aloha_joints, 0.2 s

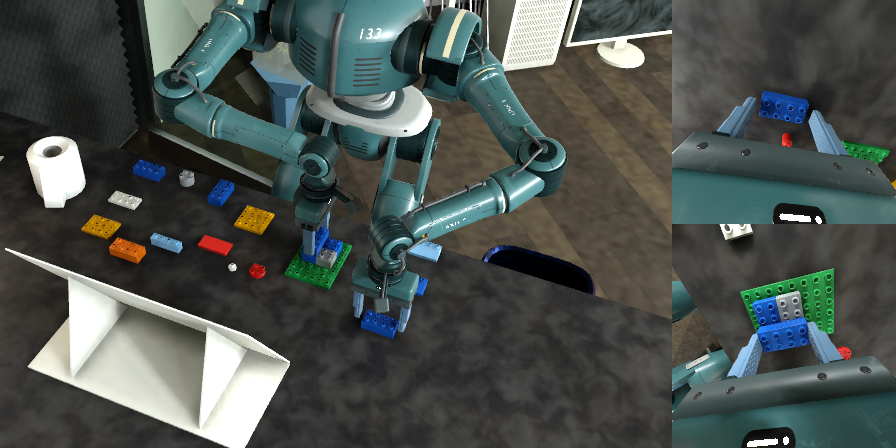R joints 83 5 -96 96 -97 84 1, 370 62 50, 0 0 -100, 100 1 0, 62. L joints 82 47 -95 91 84 -80 46, 495 246 32, 0 0 -100, 1 -100 0, 75. Torso joints 285. Base. Camera 1390 462 1169, -67 -24 -70, -37 93 4
[1.426, 0.815, -1.653, 1.594, 1.462, -1.388, 0.799, 0.69, 1.456, 0.086, -1.680, 1.670, -1.698, 1.463, 0.019, 0.57, 0.285, 0.000, 0.000, 0.000]

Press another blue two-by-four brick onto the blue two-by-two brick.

[1.411, 0.812, -1.655, 1.584, 1.452, -1.373, 0.795, 0.69, 1.449, 0.088, -1.689, 1.670, -1.705, 1.456, 0.020, 0.48, 0.283, 0.000, 0.000, 0.000]
